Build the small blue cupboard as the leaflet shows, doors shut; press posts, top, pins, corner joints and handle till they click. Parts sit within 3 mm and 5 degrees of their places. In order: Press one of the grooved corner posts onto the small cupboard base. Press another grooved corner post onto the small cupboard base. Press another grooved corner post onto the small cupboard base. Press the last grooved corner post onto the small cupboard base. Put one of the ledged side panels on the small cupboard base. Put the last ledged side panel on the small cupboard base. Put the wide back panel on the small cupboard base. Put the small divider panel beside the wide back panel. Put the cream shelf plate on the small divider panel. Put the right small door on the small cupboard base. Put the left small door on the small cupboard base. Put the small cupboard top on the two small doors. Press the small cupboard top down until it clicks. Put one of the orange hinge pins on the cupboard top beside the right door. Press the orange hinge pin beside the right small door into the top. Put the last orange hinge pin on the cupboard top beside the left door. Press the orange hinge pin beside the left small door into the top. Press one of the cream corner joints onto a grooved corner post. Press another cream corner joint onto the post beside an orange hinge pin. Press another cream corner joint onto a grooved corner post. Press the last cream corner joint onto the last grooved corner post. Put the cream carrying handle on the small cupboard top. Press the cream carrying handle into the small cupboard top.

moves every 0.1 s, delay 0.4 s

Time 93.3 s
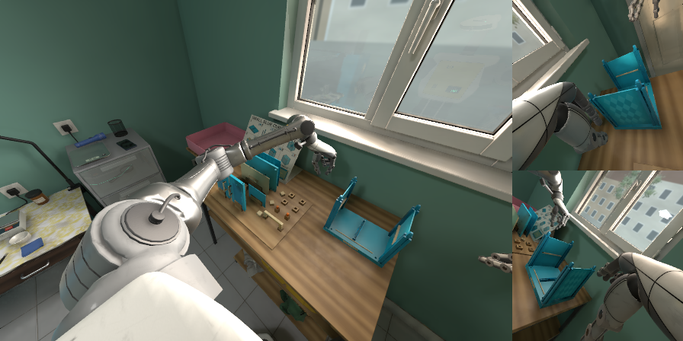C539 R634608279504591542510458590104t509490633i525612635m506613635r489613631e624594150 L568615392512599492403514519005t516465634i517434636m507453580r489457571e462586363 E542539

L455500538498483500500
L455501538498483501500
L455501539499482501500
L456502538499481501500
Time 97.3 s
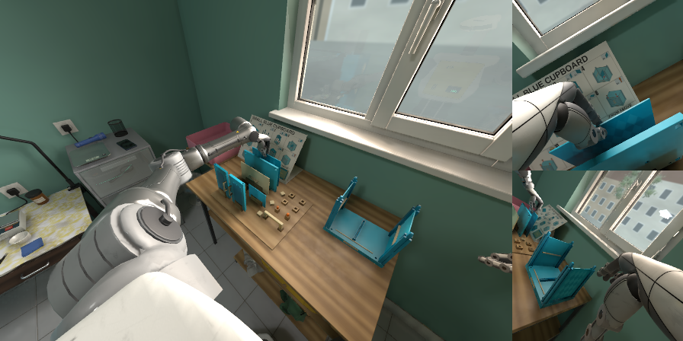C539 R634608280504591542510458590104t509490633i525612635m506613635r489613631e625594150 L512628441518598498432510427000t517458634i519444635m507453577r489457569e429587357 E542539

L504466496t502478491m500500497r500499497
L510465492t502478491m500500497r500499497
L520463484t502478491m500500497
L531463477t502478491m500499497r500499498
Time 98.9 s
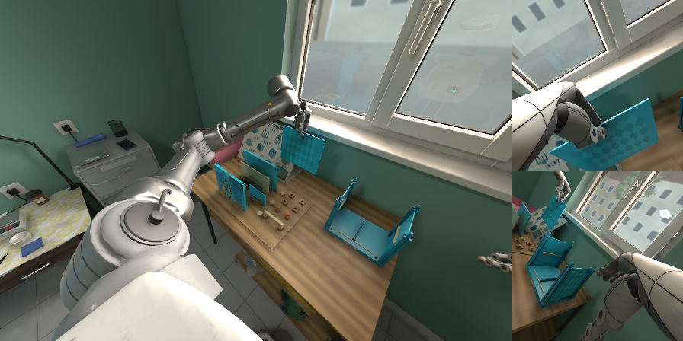C539 R634608280504591542510458590104t509490633i525612635m506613635r489613631e624594150 L551583415517599498432510427000t517457634i518444635m507452568r488453560e449573366 E542539

L545482467500500499500t502478491
L545484468t502478491
L545487467t502478491
L546490467t502478491
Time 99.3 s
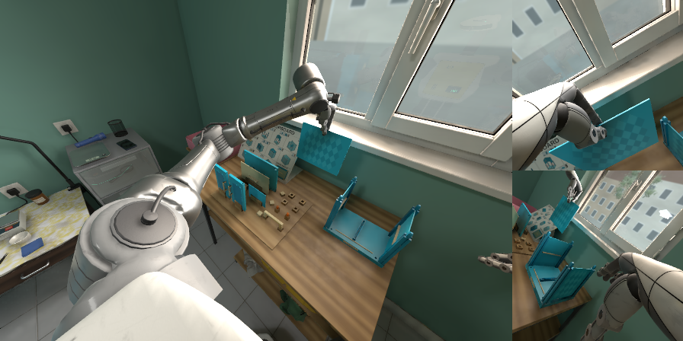C539 R634608279504591542510458590104t509490633i525612635m506613635r489613631e624594150 L570574402517599498432510427000t517457634i518444635m507452568r488453560e464569368 E542539

L546492467t502478491
L545495467t502478491
L545498466t502478491
L544501467t502478491e541493482
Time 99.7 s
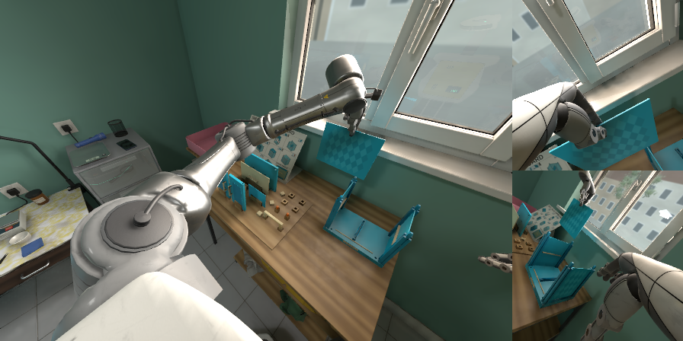C539 R634608279504591542510458590104t509490633i525612635m506613635r489613631e624594150 L589568389517599497432510427000t517457634i518444635m507452568r488453560e483566366 E542539

L540504471t502478491
L533506475t502478491
L523507482t502478491
L514506489t502478491
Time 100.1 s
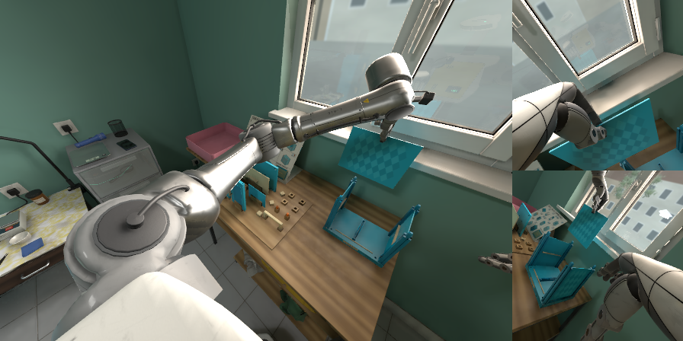C539 R633608279504591542510458590104t509490633i525612635m506613635r489613631e624594150 L608567376517599497432510427000t517457634i518444635m507452568r488453560e501563360 E542539

L507504494t502478491
L503502497t502478491
L501502497t502478491
L500501498t502478491
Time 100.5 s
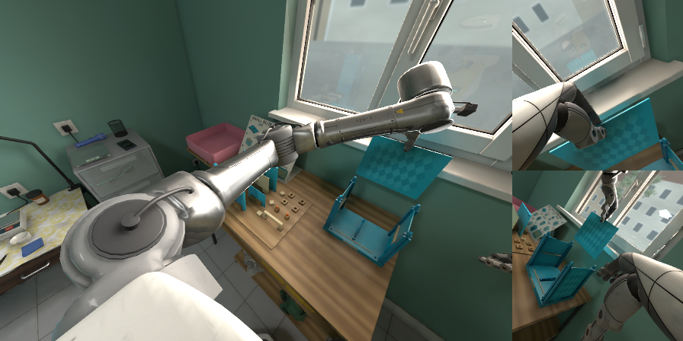C539 R633608280504591542510458590104t509490633i525612635m506613635r489613631e624594150 L621570367517599498432510427000t517457634i518444635m507452568r488453560e513562354 E542539

Lt502478491
Lt502478491
Lt502478491
Lt502478491
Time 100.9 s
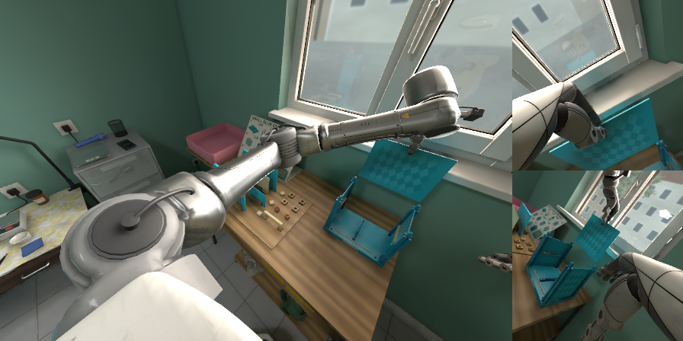C539 R633608280504591542510458590104t509490633i525612635m506613635r489613631e624594150 L623572365517598498432510427000t517457634i518444635m507452568r488453560e516562352 E542539

Lt502478491
Lt502478491
Lt502478491
L497498501t502478491
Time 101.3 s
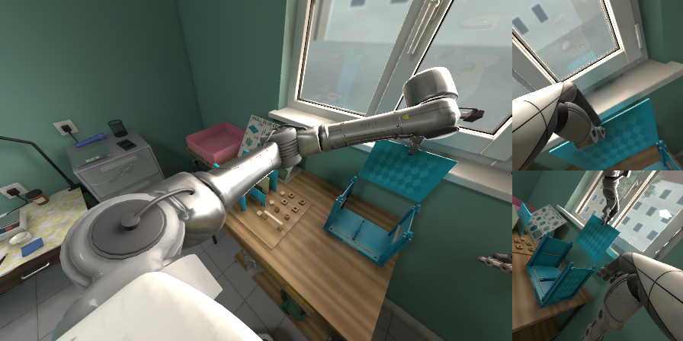C539 R633608280504591542510458590104t509490633i525612635m506613635r489613631e624594150 L623572365517598498432510427000t517457634i518444635m507452568r488453560e516563352 E542539

Lt502478491
Lt502478491
Lt502478491
Lt502478491
L499500500t502478491
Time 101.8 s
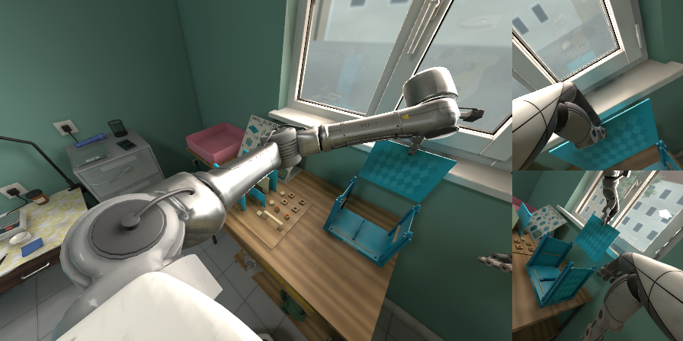C539 R633608280504591542510458590104t509490633i525612635m506613635r489613631e624594150 L623572365517598498432510427000t517457634i518444635m507452568r488453560e516563352 E542539

L499502500t502478491
L499503499t502478491
L499502499500499500500t502478491
L498503500t502478491
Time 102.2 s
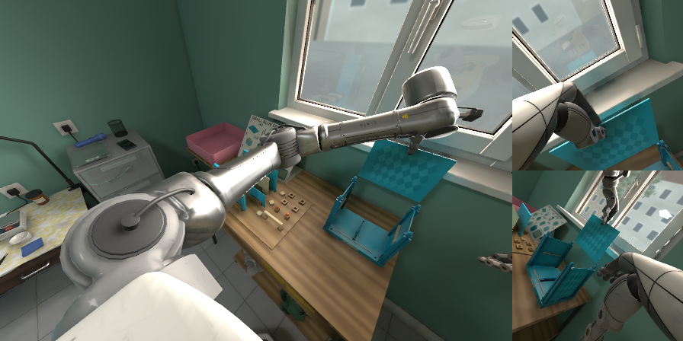C539 R633608280504591542510458590104t509490633i525612635m506613635r489613631e624594150 L623572366517598498432510427000t517457634i518444635m507452568r488453560e515563352 E542539

L498505500t502478491
L497508500t501478491
L497511500500500499500t501478491
L497513500t501478491
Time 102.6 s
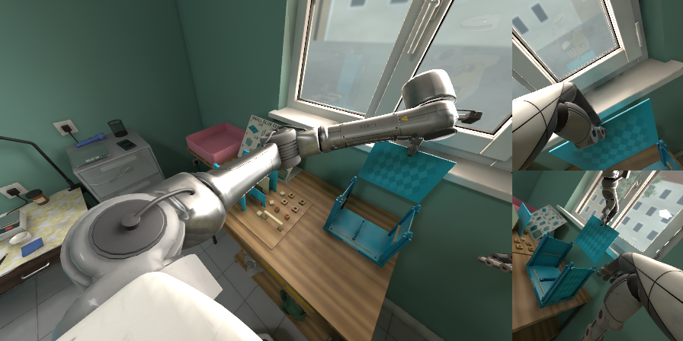C539 R633608280504591542510458590104t509490633i525612635m506613635r489613631e624594150 L623573365517598498433510427000t517457634i518444635m507452568r488453560e516563352 E542539

L498512500t501478491
L498511500t501478491
L497510500500500499500t501478491
L497507500t501478491
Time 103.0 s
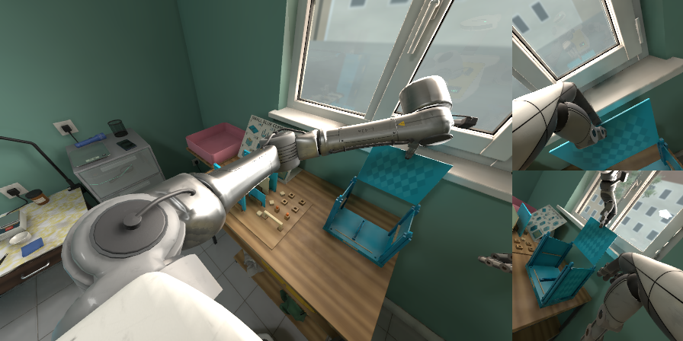C539 R633608280504591542510458590104t509490633i525612635m506613635r489613631e624594150 L623577366517598498433510426000t517457634i518444635m507452568r488453560e515566352 E542539

Lt501478491
Lt501478491
Lt501478491
Lt501478491
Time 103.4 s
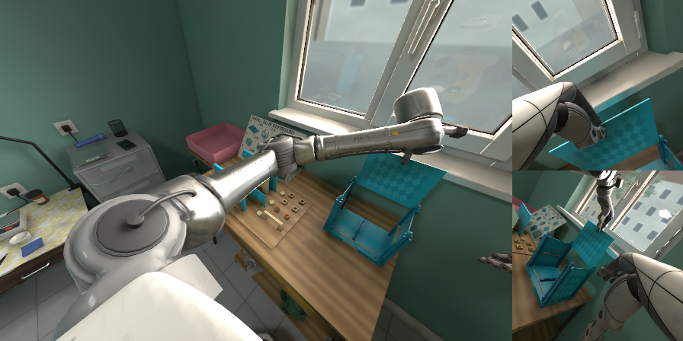C539 R633608280504591542510458590104t509490633i525612635m506613635r489613631e624594150 L623582366518598498433511426000t517457634i518444635m507452568r488453560e514570352 E542539

L498503500t501478491i504521490
L498510500t501478491
L498523500t501478491e497511499
L499535500t502478490e494517498
L498545500t502478491
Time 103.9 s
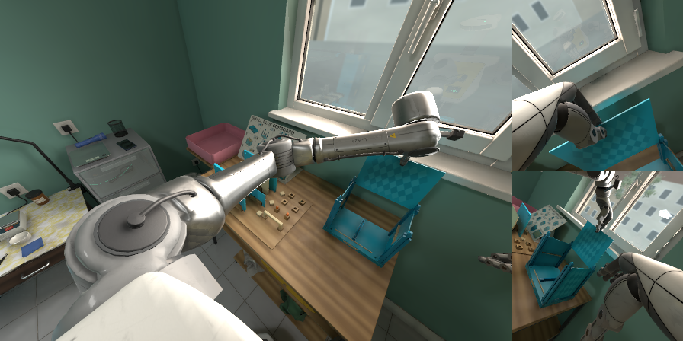C539 R633608280504591542510458590104t509490633i525612635m506613635r489613631e624594150 L623583366519598498433511426000t517457634i518444635m507452568r488453560e513571352 E542539

L498551499t502478491
L498551499t502479491
L498550499t502478491
L498543500t502478491
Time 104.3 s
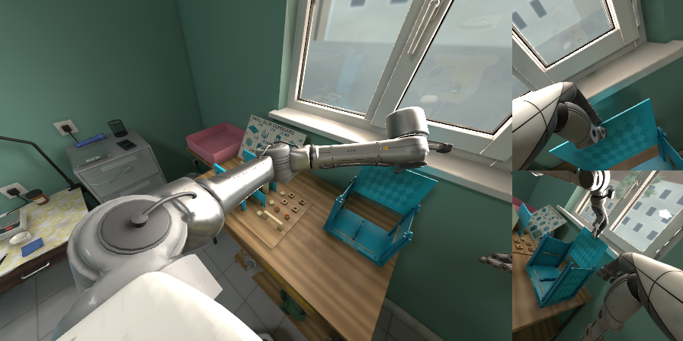C539 R633608280504591542510458590104t509490633i525612635m506613635r489613631e624594150 L623594366518598498433511426000t517457634i518444635m507452568r488453560e512575352 E542539

L498533500t502478491
L499522500t502478491e499509496
L498516500t502478491
L498508500t502478491
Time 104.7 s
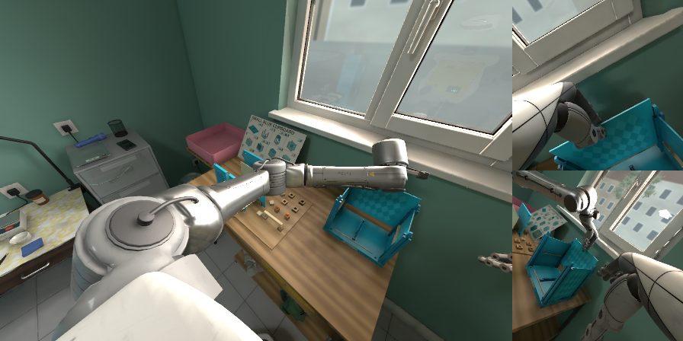C539 R633608280504591542510458590104t509490633i525612635m506613635r489613631e624594150 L623615366518598498433511427000t517457634i518444635m507452568r488453560e509587349 E542539

Lt502478491
L498500500t502478491
Lt502478491
Lt501479492i503520491
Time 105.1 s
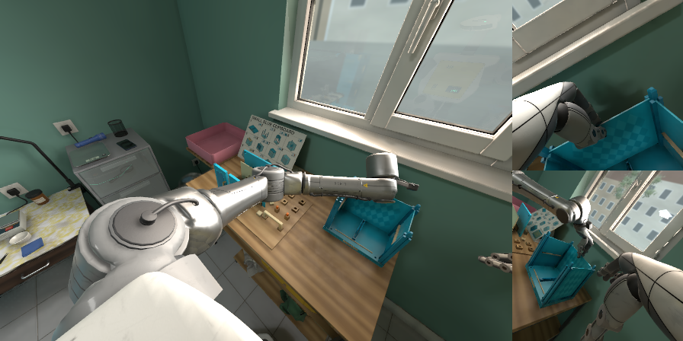C539 R633608280504591542510458590104t509490633i525612635m506613635r489613631e624594150 L623625366518598498433511426000t517457634i518444635m507452568r488453560e508592347 E542539

Lt500490496i501510496
L499499500t500501500i499500500
hold
Li500499500
Lt500501500
Li501499500
Lt499505499i500494499m500500501r500501501
Lt499507500i499491499m500502504r500502505
Lt499505500i498493500m500501508r500501506
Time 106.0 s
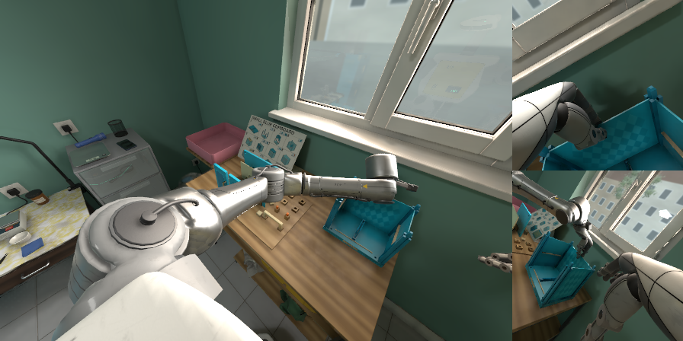C539 R633608280504591542510458590104t509490633i525612635m506613635r489613631e624594150 L623625366519598498433511426000t517459634i518442636m507452568r488453560e508592347 E542539

L498497500t500501501m500500505r501501506
L498490500m500500503r501501505
L496481500m500500502r500501504
L486471503501500501500m500500502r500501503
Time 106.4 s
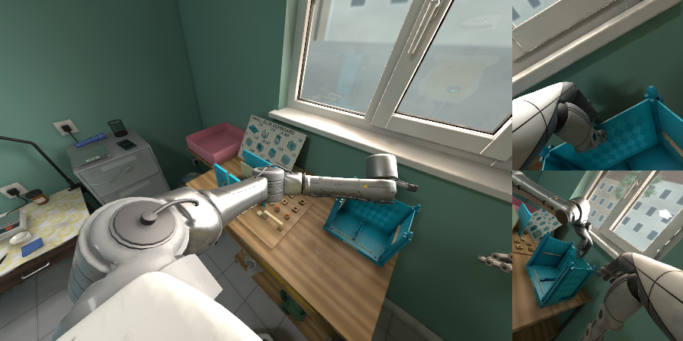C539 R633608280504591542510458590104t509490633i525612635m506613635r489613631e624594150 L623625366519598498433511426003t516464634i518437635m507452570r489455562e508592347 E542539

L472466507501500502500m500500502
L456472511501500503500m500500502e469490521
L446483513m500500502e458495522
L441492514501500502500m499500502
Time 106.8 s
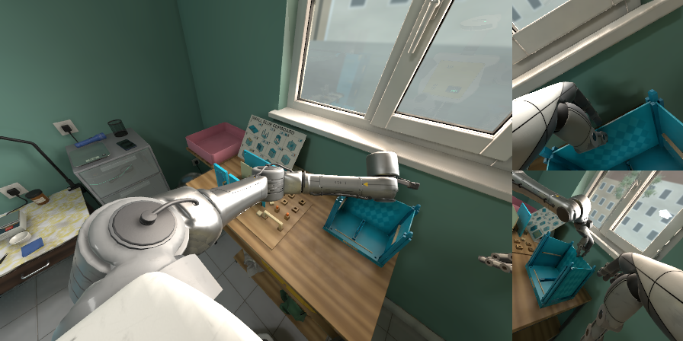C539 R633608280504591542510458590104t509490633i525612635m506613635r489613631e624594150 L623622366519598498433511426005t516465635i517433636m507453576r489456570e507591348 E542539

L441497515m499500502
L441501515500501503500
L441504515500501503500m500500501
L441507514
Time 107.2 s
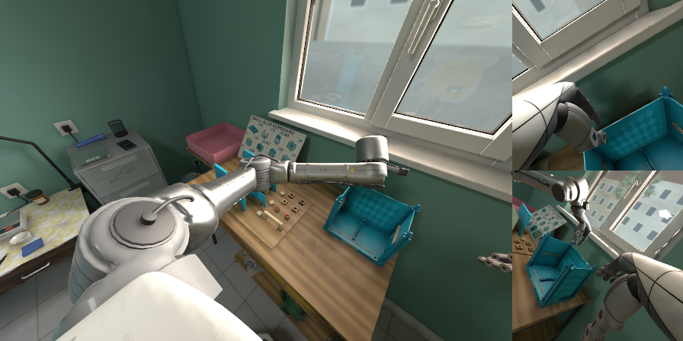C539 R633608280504591542510458590104t509490633i525612635m506613635r489613631e624594150 L607611370516599500433511427005t516465635i517434636m507453578r489457571e495588356 E542539

L441510514500500502500e445500504
L441512514500500502500e443497502
L441513515500500502500
L442514514500500502500
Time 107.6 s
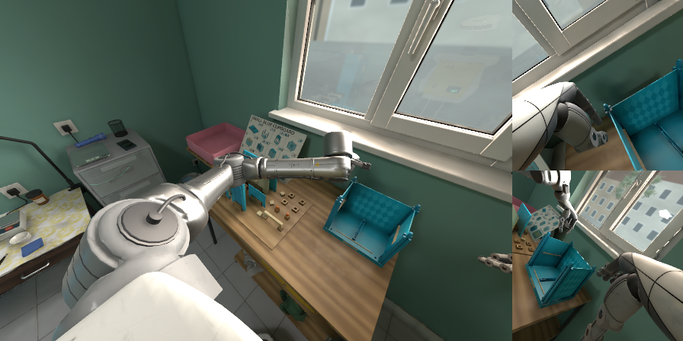C539 R634608279504591542510458590104t509490633i525612635m506613635r489613631e624594150 L584611375514599501432511427005t516465635i517434636m506453580r489457571e474590361 E542539

L443515514500500502500
L444516514
L444516514501500502500
L445517513e449485485
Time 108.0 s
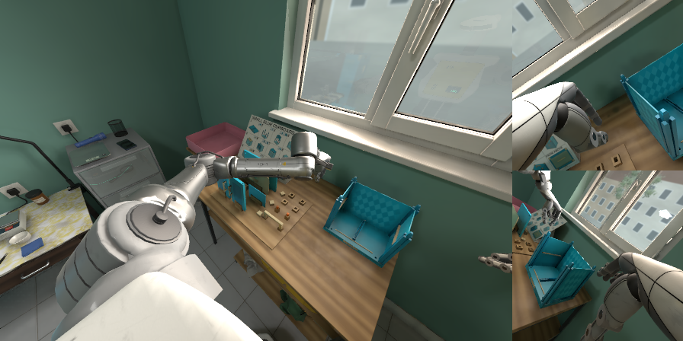C539 R634608280504591542510458590104t509490633i525612635m506613635r489613631e624594150 L561615381513599502432510427005t516465635i517434636m507453580r489457571e450590361 E542539

L445518513e452481484
L445518513501500502500
L445519513
L446519513501500502500
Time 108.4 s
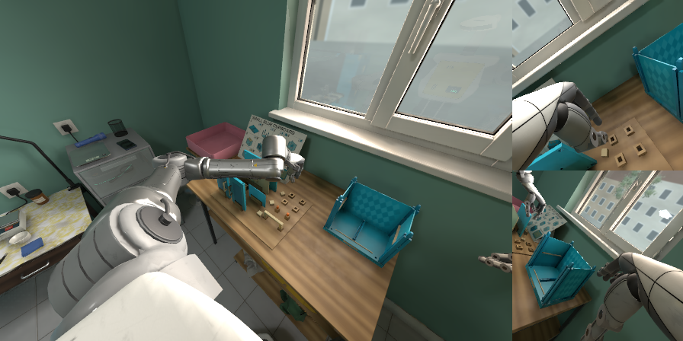C539 R634608280504591542510458590104t509490633i525612635m506613635r489613631e625594150 L538622387511599503432509428005t516465635i517434636m507453580r489457571e427587356 E542539

L450520511501500502500
L464521507501500502500
L481521504501500502500
L493517501
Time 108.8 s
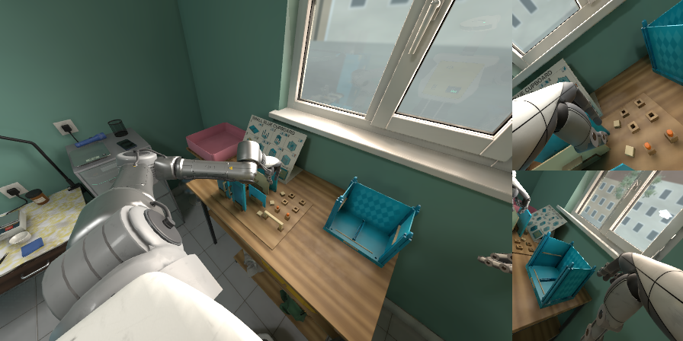C539 R634608280504591542510458590104t509490633i525612635m506613635r489613631e625594150 L516630392508600504431509428005t516465635i517434636m507453580r489457571e408579349 E542539

L498511500
hold
L500501498
hold
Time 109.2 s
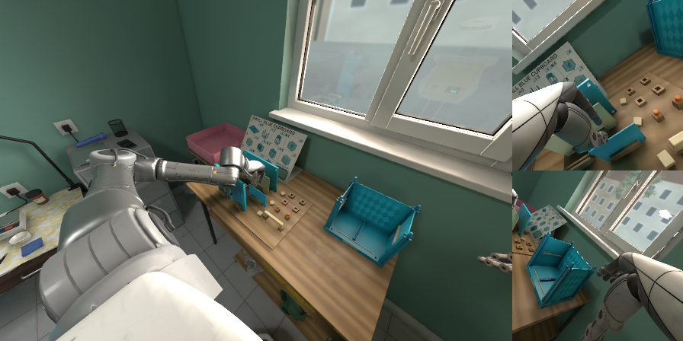C539 R634608280504591542510458590104t509490633i525612635m506613635r489613631e625594150 L501639396506600505431508428005t516465635i517434636m507453580r489457571e399575343 E542539

L500499499
hold
hold
L500499499
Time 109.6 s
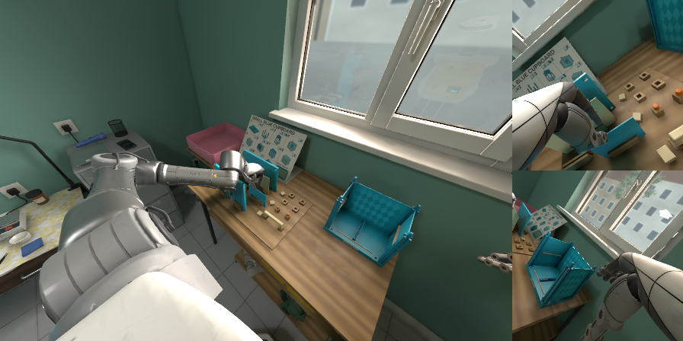C539 R634608280504591542510458590104t509490633i525612635m506613635r489613631e625594150 L500642396505600506431508428005t516465635i517434636m507453580r489457571e399577342 E542539

L501499498
hold
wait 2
L500506499
L499513499
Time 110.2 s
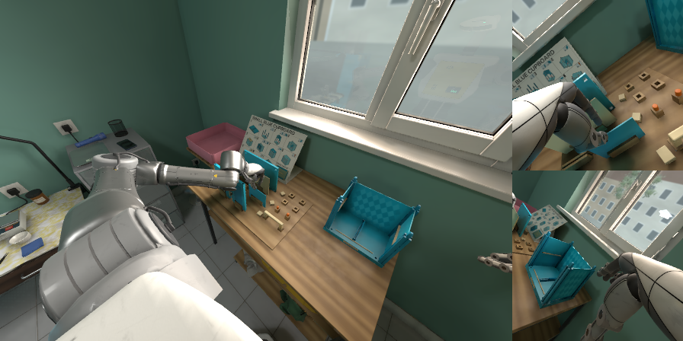C539 R634608280504591542510458590104t509490633i525612635m506613635r489613631e625594150 L501642396505600506431508428005t516465635i517434636m507453580r489457571e399577342 E542539

L499518499
L499517499t500498500i500502500
L500512498t501494500i501505500
Li501505500
Lt501495500i501505500
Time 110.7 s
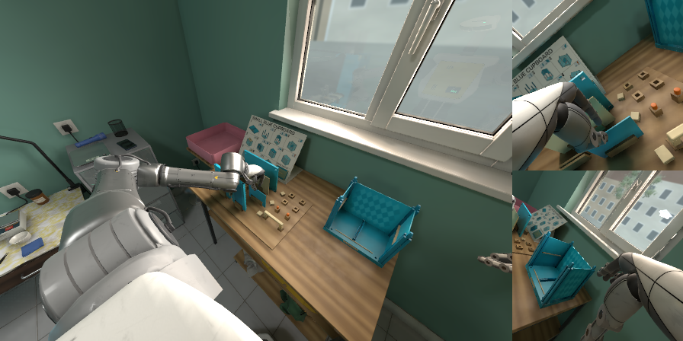C539 R634608280504591542510458590104t509490633i525612635m506613635r489613631e625594150 L501644396505600506431508428005t516465635i517434636m507453580r489457571e399580342 E542539

L499499500t501495500i500505500
Lt501495500i500505500
Lt500496499i500504499
Lt501488495i502512495m500500497r500500498
